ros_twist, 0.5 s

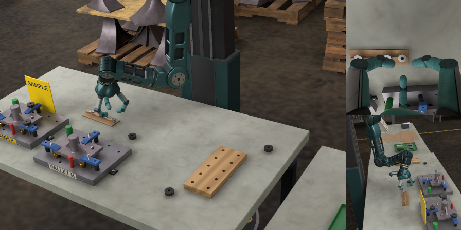R 262 -227 49, 0 0 -100, 56 83 0, 41, tips 0 -28 137, 25 14 137, -25 15 136. Base. Camera 1514 1020 1080, -68 -51 -52, -56 82 -8

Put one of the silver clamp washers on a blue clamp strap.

twist: {linear: {x: -0.009, y: -0.004, z: -0.075}, angular: {x: 0.00, y: 0.00, z: 0.00}}
gripper: {position: 0.030}
thumb: {thumb_x: 0.000, thumb_y: -0.001, thumb_z: -0.002}
index: {index_x: -0.005, index_y: -0.003, index_z: -0.002}
middle: {middle_x: 0.004, middle_y: -0.003, middle_z: -0.002}
cmd_vel: {linear: {x: 0.000, y: 0.000}, angular: {z: 0.000}}
